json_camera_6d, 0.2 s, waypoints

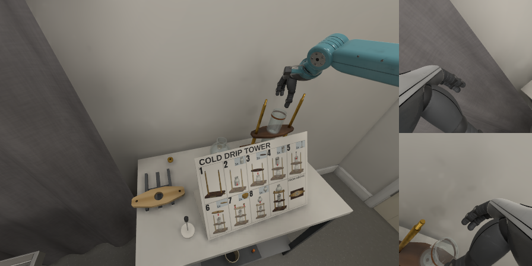R 324 -135 635, 0 74 67, 7 -67 74, 71, tips 15 3 125, 24 90 126, 6 90 125. L -398 -160 133, 0 75 67, 26 64 -72, 96, tips 15 12 123, 21 -106 124, 4 -106 125. Base. Head -15 42. Camera 654, 0 -74 -67
{"right": {"position": [0.324, -0.135, 0.635], "rotation": [-0.997, -0.048, 0.053, 0.071, -0.668, 0.741], "gripper": 0.071, "thumb": [0.015, 0.003, 0.125], "index": [0.024, 0.090, 0.126], "middle": [0.006, 0.090, 0.125]}, "left": {"position": [-0.398, -0.160, 0.133], "rotation": [0.967, -0.172, 0.191, 0.257, 0.644, -0.721], "gripper": 0.096, "thumb": [0.015, 0.012, 0.123], "index": [0.021, -0.106, 0.124], "middle": [0.004, -0.106, 0.125]}, "base": [0.000, 0.000, 0.000], "head": [-0.260, 0.731]}

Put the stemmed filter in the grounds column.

{"right": {"position": [0.291, -0.150, 0.602], "rotation": [-0.999, 0.034, -0.038, -0.051, -0.669, 0.742], "gripper": 0.058, "thumb": [0.015, 0.012, 0.125], "index": [0.024, 0.081, 0.126], "middle": [0.006, 0.080, 0.125]}, "left": {"position": [-0.398, -0.158, 0.133], "rotation": [0.967, -0.171, 0.191, 0.257, 0.645, -0.720], "gripper": 0.096, "thumb": [0.015, 0.012, 0.123], "index": [0.021, -0.106, 0.124], "middle": [0.004, -0.106, 0.125]}, "base": [0.000, 0.000, 0.000], "head": [-0.257, 0.730]}
